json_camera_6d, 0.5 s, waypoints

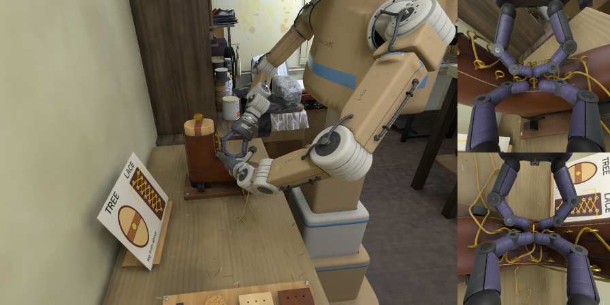R -3 17 958, -49 86 -16, -78 -51 -36, 0, tips 0 -8 131, 0 7 132. L -5 24 952, -30 -23 93, 78 50 38, 13, tips 0 15 131, 0 -14 130. Base. Camera 642, -5 -86 -51
{"right": {"position": [-0.003, 0.017, 0.958], "rotation": [0.391, 0.053, -0.919, -0.778, -0.514, -0.361], "gripper": 0.000, "thumb": [0.000, -0.008, 0.131], "index": [0.000, 0.007, 0.132]}, "left": {"position": [-0.005, 0.024, 0.952], "rotation": [0.553, -0.833, -0.023, 0.776, 0.504, 0.379], "gripper": 0.013, "thumb": [0.000, 0.015, 0.131], "index": [0.000, -0.014, 0.130]}, "base": [0.000, 0.000, 0.000]}

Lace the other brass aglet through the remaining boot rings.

{"right": {"position": [-0.002, 0.017, 0.957], "rotation": [0.391, 0.053, -0.919, -0.778, -0.515, -0.361], "gripper": 0.000, "thumb": [0.000, 0.002, 0.123], "index": [0.000, -0.011, 0.120]}, "left": {"position": [-0.004, 0.023, 0.952], "rotation": [0.555, -0.831, -0.015, 0.774, 0.510, 0.376], "gripper": 0.000, "thumb": [0.000, 0.008, 0.130], "index": [0.000, -0.006, 0.131]}, "base": [0.000, 0.000, 0.000]}
